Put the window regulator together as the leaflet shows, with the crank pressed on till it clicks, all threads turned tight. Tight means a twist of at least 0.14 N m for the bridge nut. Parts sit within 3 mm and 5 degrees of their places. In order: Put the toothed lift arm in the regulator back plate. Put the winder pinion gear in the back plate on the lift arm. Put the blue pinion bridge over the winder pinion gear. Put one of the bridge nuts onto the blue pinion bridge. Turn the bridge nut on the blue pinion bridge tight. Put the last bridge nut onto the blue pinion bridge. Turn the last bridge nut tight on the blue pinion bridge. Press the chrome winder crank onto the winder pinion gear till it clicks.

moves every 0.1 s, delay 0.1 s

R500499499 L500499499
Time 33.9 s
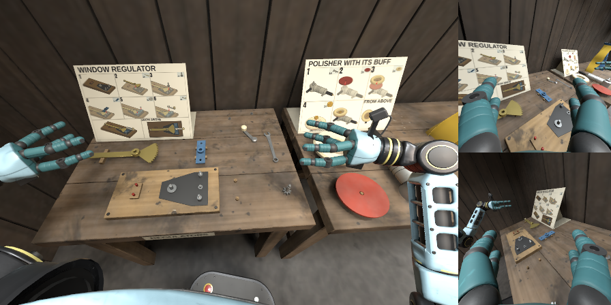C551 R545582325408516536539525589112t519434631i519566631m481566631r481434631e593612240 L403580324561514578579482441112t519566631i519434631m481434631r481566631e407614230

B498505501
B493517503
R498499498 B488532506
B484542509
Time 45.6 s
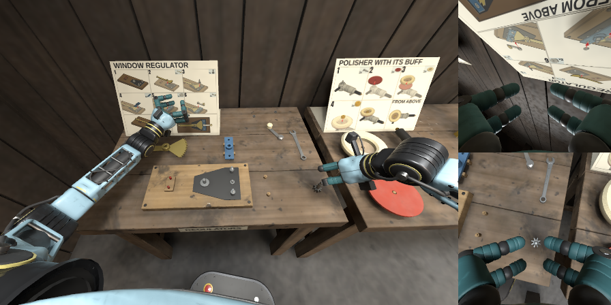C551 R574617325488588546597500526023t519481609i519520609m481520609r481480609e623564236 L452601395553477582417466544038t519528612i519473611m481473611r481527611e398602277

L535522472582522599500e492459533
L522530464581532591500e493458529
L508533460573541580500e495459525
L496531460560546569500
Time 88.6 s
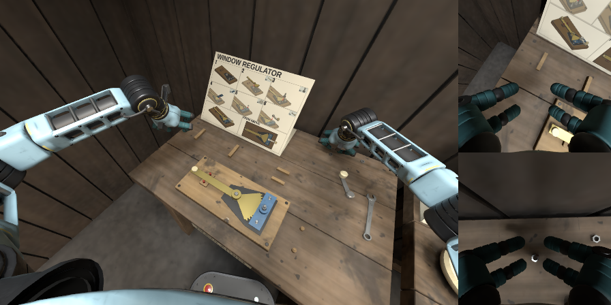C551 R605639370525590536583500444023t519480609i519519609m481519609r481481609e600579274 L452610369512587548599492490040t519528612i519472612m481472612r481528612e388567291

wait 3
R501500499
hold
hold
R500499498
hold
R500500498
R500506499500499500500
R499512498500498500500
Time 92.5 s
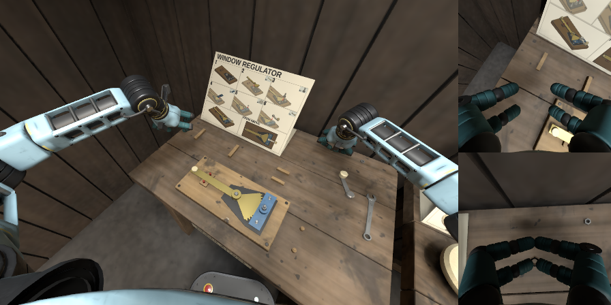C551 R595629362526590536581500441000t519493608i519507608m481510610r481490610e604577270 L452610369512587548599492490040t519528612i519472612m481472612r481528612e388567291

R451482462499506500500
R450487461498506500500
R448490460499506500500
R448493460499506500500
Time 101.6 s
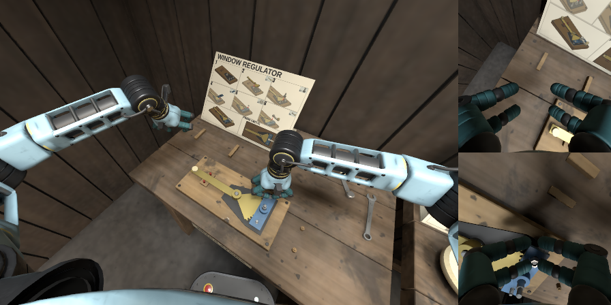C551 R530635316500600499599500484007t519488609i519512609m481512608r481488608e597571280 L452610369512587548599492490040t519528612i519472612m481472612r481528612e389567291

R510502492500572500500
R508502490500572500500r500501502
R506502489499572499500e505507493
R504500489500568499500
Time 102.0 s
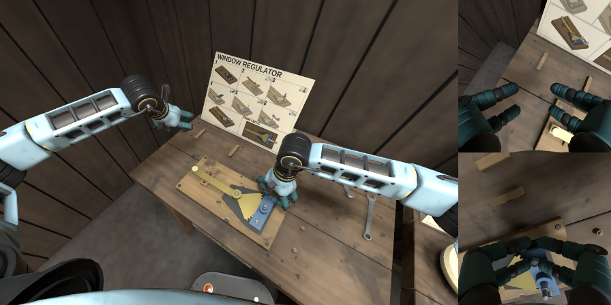C551 R533636314499600500551501414007t519488609i519512609m481512609r481487610e600575277 L452610369512587548599492490040t519528612i519472612m481472612r481528612e389567291

R502495491500548500500m500498500r500503499
R501491495500520500500
R500492502500483500500m500497499r500504498
R499495507500454499500r500504498
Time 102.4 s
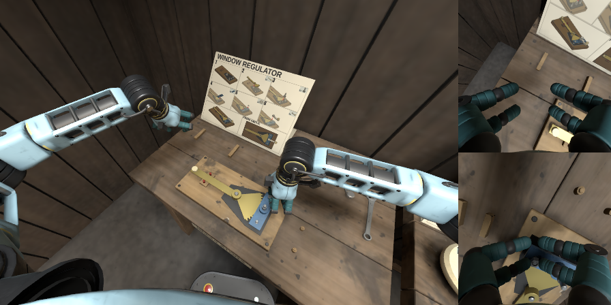C551 R534635311499600501491500400007t519488609i519512609m481513610r481487611e601576275 L452610369512587548599492490040t519528612i519472612m481472612r481528612e389567291

R497498509500436500500m500499499r500501498
R495499509500430500500r500499499
R493500508500429500500m500501500
R492500506501429500500m500501500
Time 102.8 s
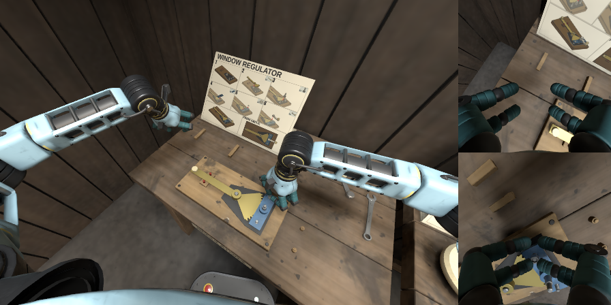C551 R533634315500600500563500422007t519488609i519512609m481511609r481490609e599573278 L452610369512587548599492490040t519528612i519472612m481472612r481528612e389567291

R491499504501429500500
R490499502501429500500
R489499499501429500500
R490500497500433500500
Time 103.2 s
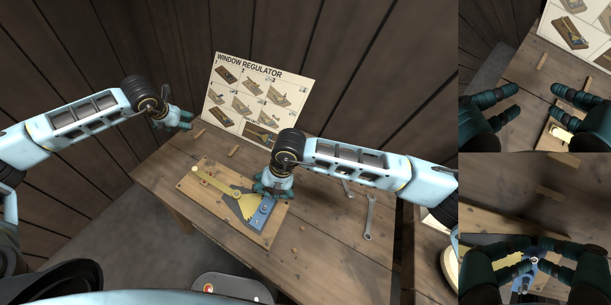C551 R530634316500600500599500487007t519488609i519512609m481511609r481489609e597571280 L452610369512587548599492490040t519528612i519472612m481472612r481528612e389567291

R493499497500454501500
R497499498500477501500
hold
R501500499
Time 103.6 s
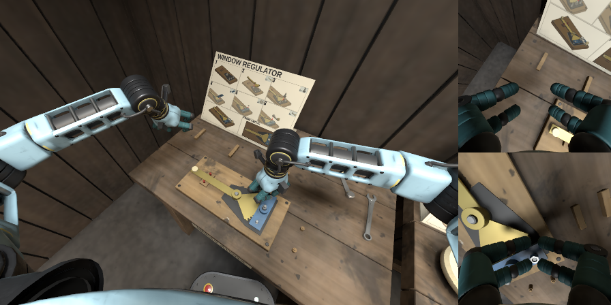C551 R527633316500600500588500547007t519488609i519512609m481511609r481489609e595570282 L452610369512587548599492490040t519528612i519472612m481472612r481528612e389567291

hold
R501501499
R501505499500500499500
R501509500500504499500
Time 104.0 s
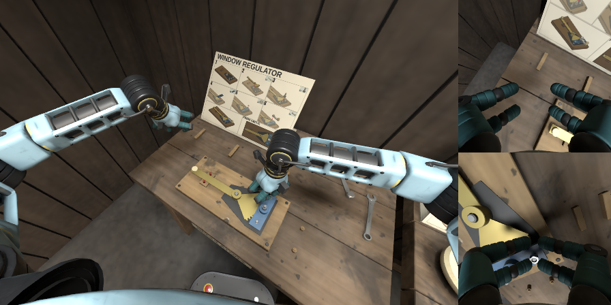C551 R527634316499600500588501548007t519488609i519512609m481511609r481489609e595570282 L452610369512587548599492490040t519528612i519472612m481472612r481528612e389567291

R504508501500524499500e501502499
R509506502500547500500
R512504501501563500500
R513504499501570500500r500498504
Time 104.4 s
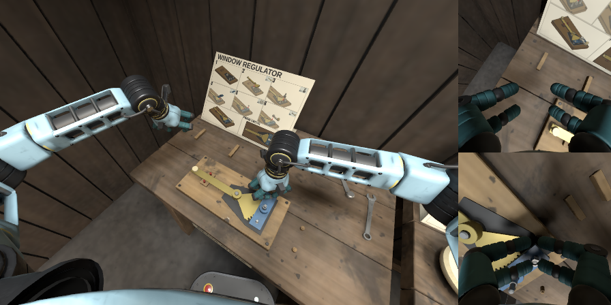C551 R528635317500600500599500516007t519488609i519512609m481512609r481490606e595570282 L452610369512587548599492490040t519528612i519472612m481472612r481528612e389567292

R513504496501571500500
R512504494500572500500r500498505
R510504492500572500500
R509504490500572499500m500499501r500497506
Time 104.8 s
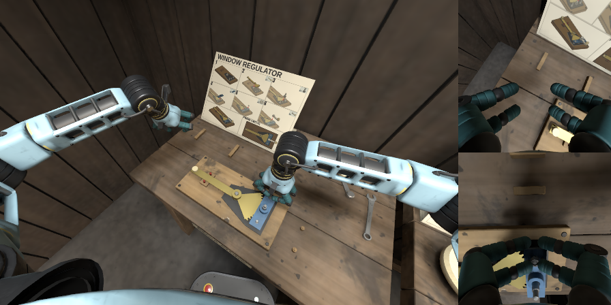C551 R532635315499600500568500427007t519488609i519512609m481512609r481490607e599574278 L452610369512587548599492490040t519528612i519472612m481472612r481528612e389567292

R506504489500571499500r500497506
R504503489500567499500
R503498491500547500500r500497505
R501493496500521500500m500498500r500500502
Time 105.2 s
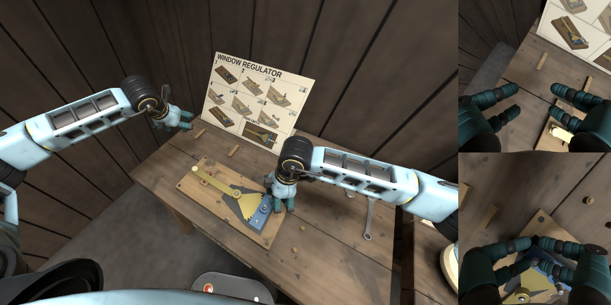C551 R534636312500600500502500400007t519488609i519512609m481513610r481486612e600576275 L452610369512587548599492490040t519528612i519472612m481472612r481528612e389567292

R500493502500484500500r500501500
R499495507500455499500r500502498e496489508
R497498509500436499500r500502497e494488510
R495499509500430500500m500500499r500502497e493489510
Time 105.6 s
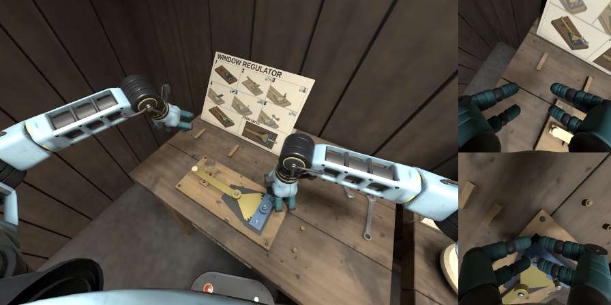C551 R533634314500600500535500406007t519488609i519512609m481511610r481487612e600574276 L452610369512587548599492490040t519528612i519472612m481472612r481528612e388567291

R493500507500429500500
R492499506500429500500r500501498
R491499504500429500500m500501500
R490499502500429500500
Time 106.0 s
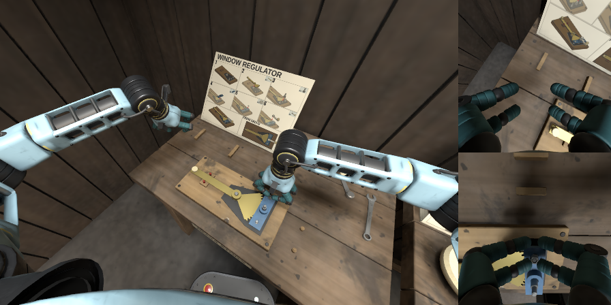C551 R531634316501600500590499456007t519488609i519512609m481511609r481489610e598572279 L452610369512587548599492490040t519528612i519472612m481472612r481528612e388567291

R489500499500430501500
R490501497500434501500
R493505497500454501500
R498508498500480500500
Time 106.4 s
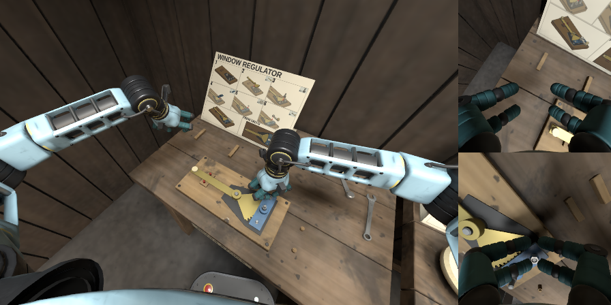C551 R527634316500600500593500537007t519488609i519512609m481511609r481489609e595570282 L452610369512587548599492490040t519528612i519472612m481472612r481528612e389567291

R504507500500517500500
R509506501501546500500
R512505501501564500500r500499503
R513504499501571500500
